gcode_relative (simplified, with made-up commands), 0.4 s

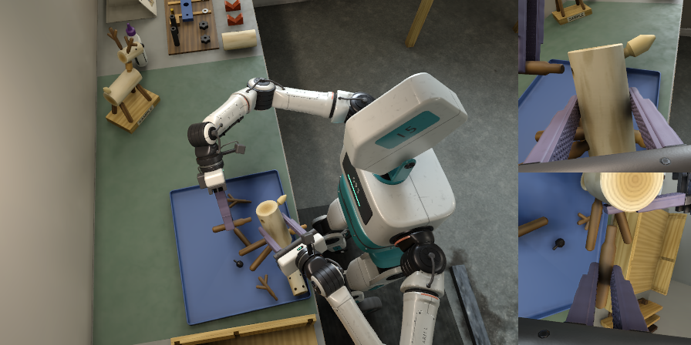R 512 15 221, -7 71 -70, 3 70 71, 16. L 392 36 191, 29 -80 -52, -94 -35 1, 62. Base. Camera 510 427 1324, -9 -44 -89, -97 23 -1

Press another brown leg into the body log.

T1 G91 G1 X-9.5 Y0.5 Z0.7 A0.4 B0.0 C-0.1 S0.3
T2 G91 G1 X-0.6 Y0.4 Z0.6 A0.2 B-0.5 C0.1 S52.4
